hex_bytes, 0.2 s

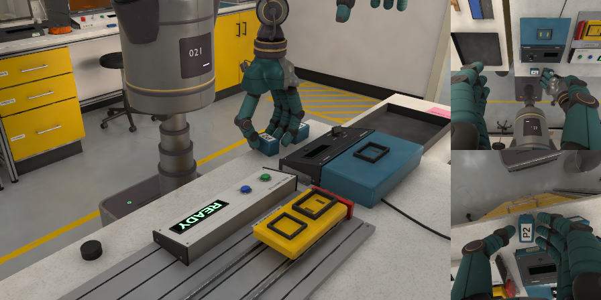R 111 510 1027, 0 100 0, 83 0 55, 53, tips 0 -42 231, 37 40 234, 0 40 234, -37 39 234. L 353 161 1055, 0 100 0, -70 0 -71, 202, tips 0 120 232, 37 -117 234, 0 -117 234, -37 -117 234. Camera 558, 0 47 88, 100 1 0

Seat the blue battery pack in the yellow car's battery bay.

8007FB807800800800BC68008167FF8007F28008007F28008007EA800800801800800800800000800800800800800800800800800800800800
